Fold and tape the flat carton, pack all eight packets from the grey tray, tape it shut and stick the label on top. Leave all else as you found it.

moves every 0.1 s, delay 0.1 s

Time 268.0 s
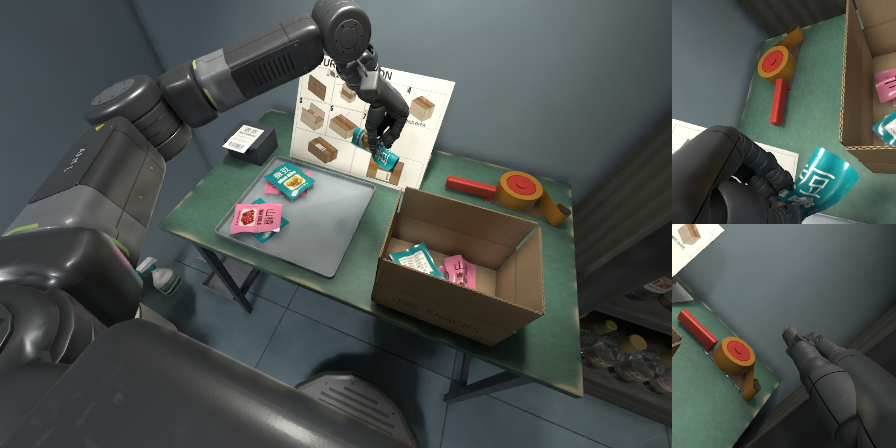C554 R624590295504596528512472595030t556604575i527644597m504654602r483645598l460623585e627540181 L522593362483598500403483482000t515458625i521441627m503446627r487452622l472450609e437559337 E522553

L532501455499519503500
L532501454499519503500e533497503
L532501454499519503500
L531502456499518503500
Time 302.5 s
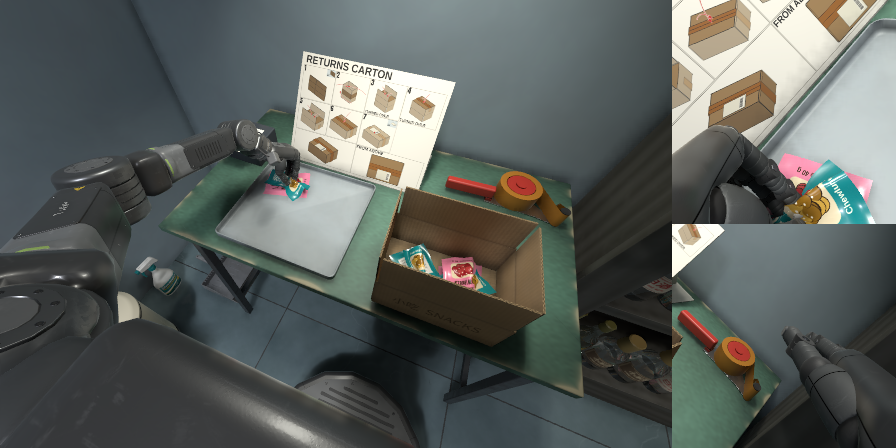C554 R624590295504596528512472595030t556604575i527644597m504654602r483645598l460623585e627540182 L466653402505600495430500428005t515471625i521450625m504451626r488452622l472451610e413581323 E522553

Lt502481495i499506497m501503497
hold
hold
Lm500505498
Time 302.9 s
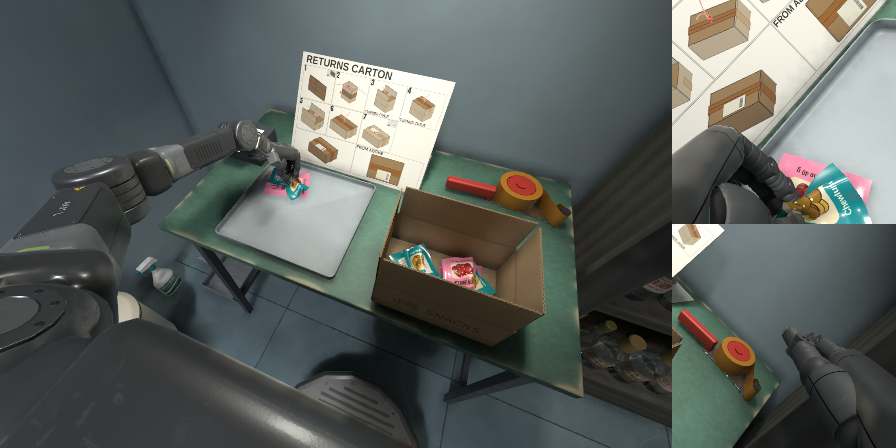C554 R624590295504596528512472595030t556604575i527644597m504654602r483645598l460623585e627540182 L466653402505600495430500428002t515466624i521448625m504450626r488452622l472451610e413581323 E522553

hold
hold
hold
hold
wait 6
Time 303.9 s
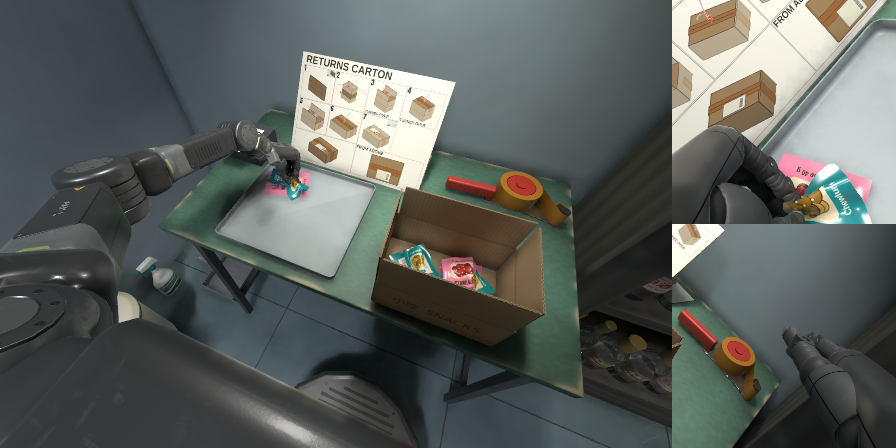C554 R624590295504596528512472595030t556604575i527644597m504654602r483645598l460623585e627540182 L466653402505600495430500428001t515465624i520448625m503450626r488452622l472451610e413581323 E522553

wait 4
Li500509497
hold
hold
L500499499
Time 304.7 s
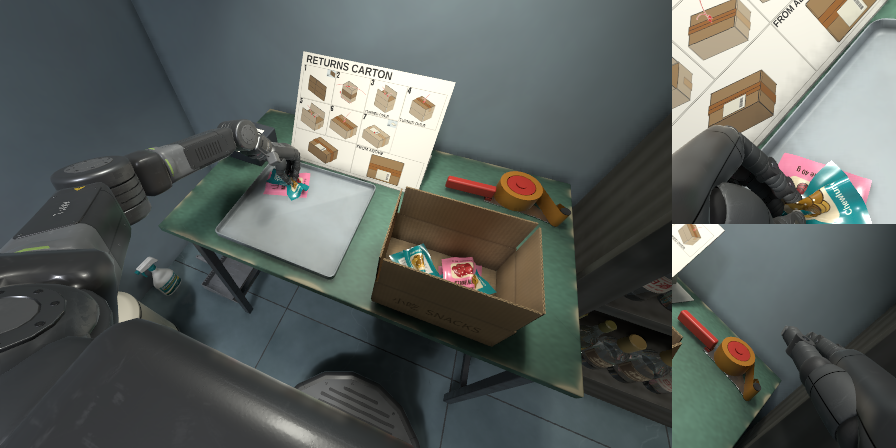C554 R624590295504596528512472595030t556604575i527644597m504654602r483645598l460623585e627540182 L466653402505600495430500428001t516465624i521448626m503450626r488452622l472451610e413581323 E522553

L500493499
L500486500
L500479501e493487502
L500476500
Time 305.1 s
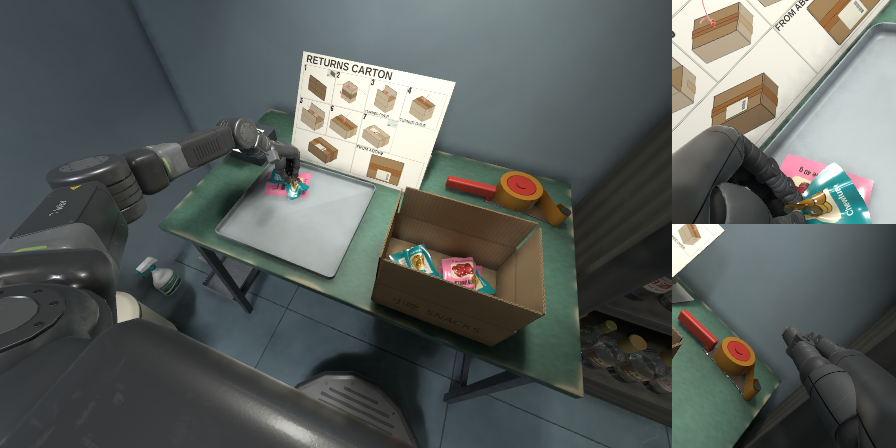C554 R624590295504596528512472595030t556604575i527644597m504654602r483645598l460623585e627540181 L466651402505600495430500428001t516465624i522448626m503451626r488452622l472451610e411579323 E522553

L499474500
L500475499
L499483500
L500492500
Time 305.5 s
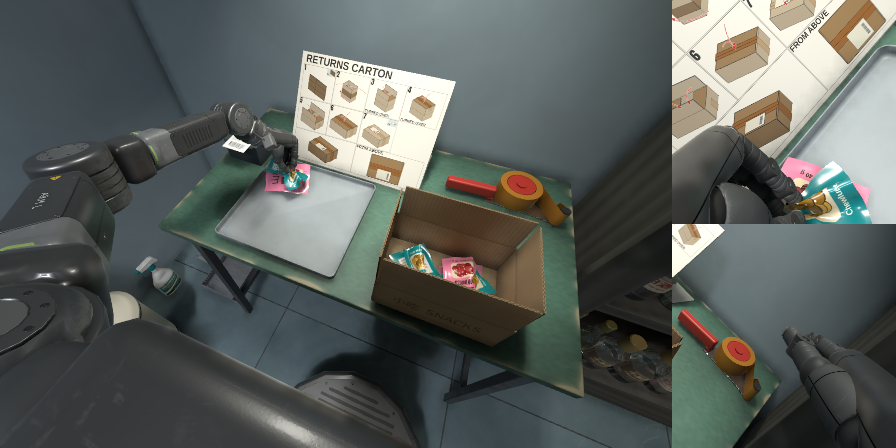C554 R624589295504596528512472595030t556604575i527644597m504654602r483645598l460623585e627540181 L466640402505600495430500428000t517465624i522448626m503451626r488452622l472451610e408573323 E522553

L500498500
hold
hold
hold
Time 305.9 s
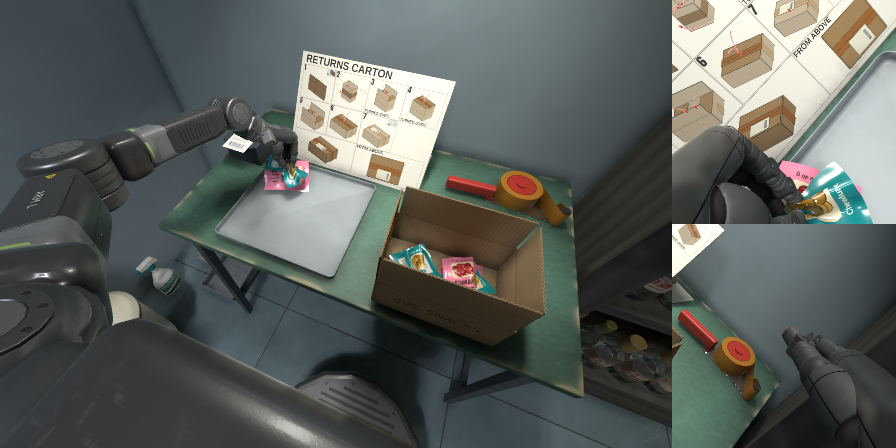C554 R624589295504596528512472595030t556604575i527644597m504654602r483645598l460623585e627540181 L466639402505600495430500428000t517465624i522448626m503451626r488452622l472451610e408573323 E522553

hold
hold
hold
hold
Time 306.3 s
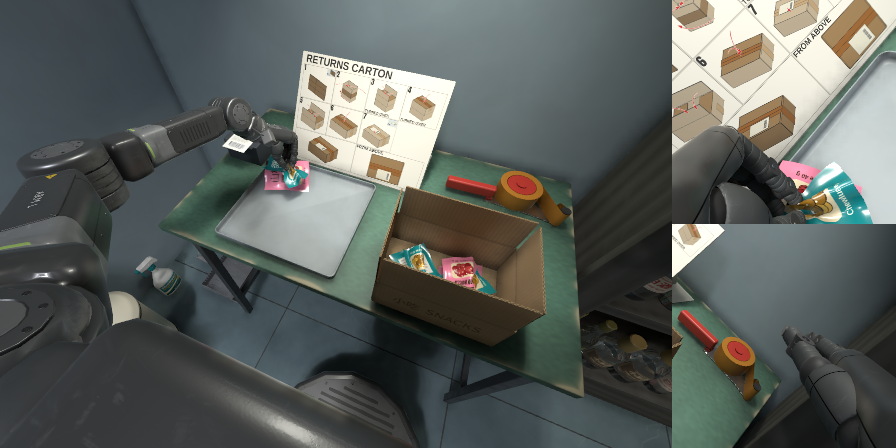C554 R624589295504596528512472595030t556604575i527644597m504654602r483645598l460623585e627540181 L466639402505600495430500428000t517465624i522448626m504451625r488452622l472451610e408573323 E522553

hold
hold
hold
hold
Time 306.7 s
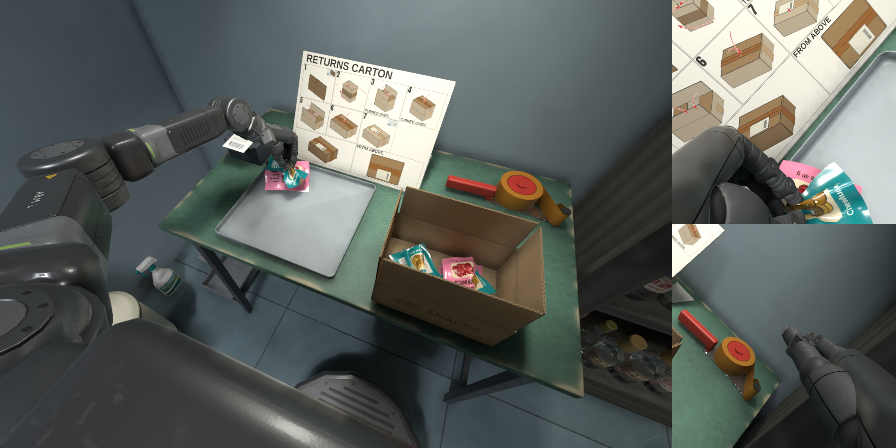C554 R624589295504596528512472595030t556604575i527644597m504654602r483645598l460623585e627540181 L466639402505600495430500428000t517464624i522448626m504451625r488452622l472451610e408573323 E522553

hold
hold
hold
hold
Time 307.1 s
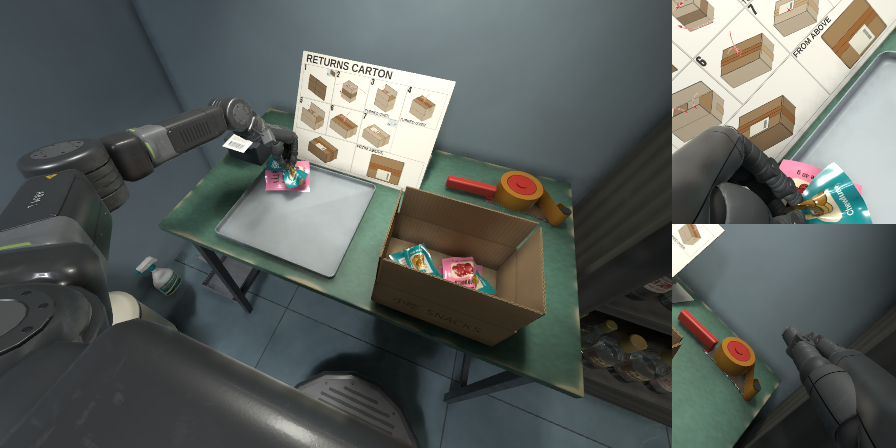C554 R624589295504596528512472595030t556604575i527644597m504654602r483645598l460623585e627540181 L466639402505600495430500428000t517464624i522448626m504451625r488452622l472451610e408573323 E522553

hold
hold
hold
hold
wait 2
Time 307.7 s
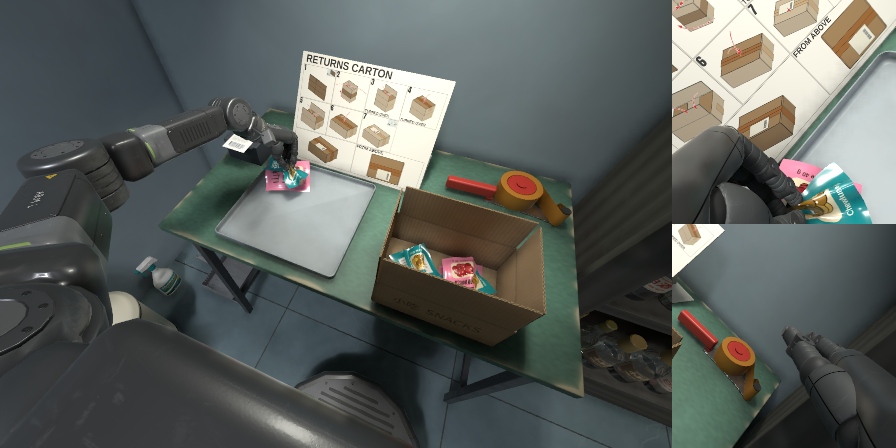C554 R624589295504596528512472595030t556604575i527644597m504654602r483645598l460623585e627540181 L466639402505600495430500428000t517464624i522448626m504451625r488452622l472451610e408573323 E522553

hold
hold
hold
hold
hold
